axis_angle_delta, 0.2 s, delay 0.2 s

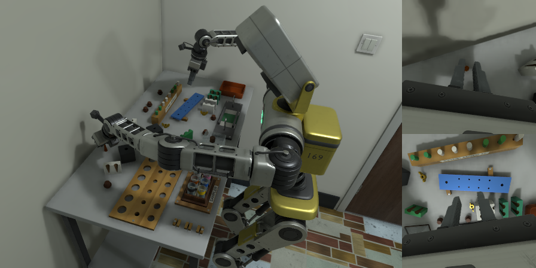R 438 -360 172, 21 0 -98, 0 -100 0, 32. L 696 24 47, 49 -33 -81, -56 -83 0, 16. Base. Camera 179 792 833, 13 -76 -64, -97 -22 6

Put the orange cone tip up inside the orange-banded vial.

right position: 0.0 0.0 0.0
left position: 0.0 0.0 0.0; gripper: 1.2
base: 0.0 0.0 0.0
